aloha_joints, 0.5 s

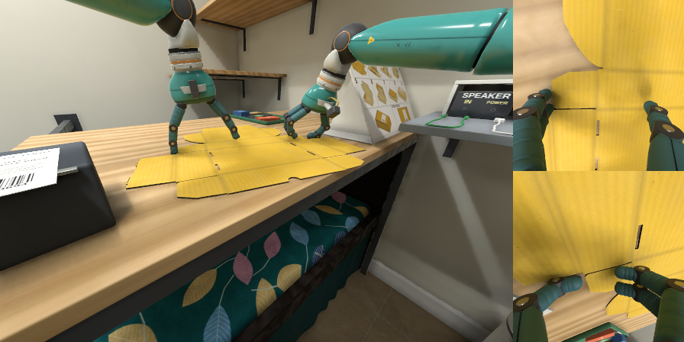R joints 83 49 -44 68 -108 74 113, 692 -203 847, 32 24 -91, -17 97 20, 40, tips 0 -29 129, 12 28 130, -12 28 130. L joints 110 40 -83 70 -88 74 -22, 626 60 865, 14 -9 -99, 24 -96 12, 126, tips 0 75 145, 12 -74 147, -12 -74 146. Torso joints 415. Base. Head -7 25. Camera 191 -11 978, 90 -11 -42, -12 -99 0
[1.915, 0.705, -1.452, 1.227, -1.528, 1.284, -0.380, 1.00, 0.000, 0.075, 0.145, 0.012, -0.074, 0.147, -0.012, -0.074, 0.146, 1.443, 0.859, -0.772, 1.195, -1.879, 1.290, 1.972, 0.32, 0.000, -0.029, 0.129, 0.012, 0.028, 0.130, -0.012, 0.028, 0.130, 0.415, 0.000, 0.000, 0.000, -0.122, 0.435]

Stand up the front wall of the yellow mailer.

[1.912, 0.670, -1.437, 1.192, -1.512, 1.284, -0.526, 1.00, 0.000, 0.075, 0.145, 0.012, -0.074, 0.147, -0.012, -0.068, 0.149, 1.392, 0.946, -0.767, 1.337, -1.845, 1.395, 2.115, 0.33, 0.000, -0.030, 0.130, 0.012, 0.028, 0.130, -0.012, 0.028, 0.130, 0.414, 0.000, 0.000, 0.000, -0.124, 0.434]
